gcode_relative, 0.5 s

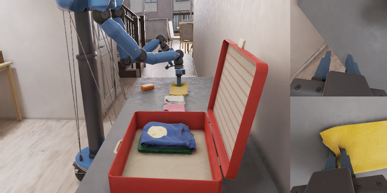R 532 92 17, 1 -10 -100, 3 -99 10, 13. L 491 325 131, 47 0 -88, -72 -57 -39, 36. Base. Camera 529 -1787 574, -13 94 -32, 99 12 -4

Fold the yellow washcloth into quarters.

T1 G91 G1 X-0.5 Y-3.9 Z11.4 A3.3 B0.3 C0.1 S6.6
